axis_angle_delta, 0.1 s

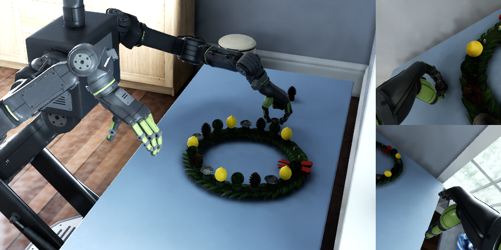R 382 -412 1075, 0 0 -100, 100 0 0, 96, tips 15 -12 123, 21 106 124, 4 106 125, -13 107 122, -28 104 102. L 606 270 815, 0 -1 -100, -96 -29 0, 29, tips 15 -25 124, 24 -68 125, 6 -69 125, -10 -40 64, -21 -39 58. Base. Camera 847 -1455 1775, -26 83 -50, 95 31 2

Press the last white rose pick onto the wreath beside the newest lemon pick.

right rotation: -0.55 -0.83 0.12 0.1
left position: 0.0 0.0 1.2; rotation: -0.26 -0.96 0.08 0.1; gripper: 1.4; thumb: 0.2 -1.9 -0.6; index: -0.1 0.8 -0.1; middle: -0.1 0.9 -0.3; ring: 0.0 0.0 -0.3; little: 0.1 0.0 -0.3
base: 0.0 0.0 0.0
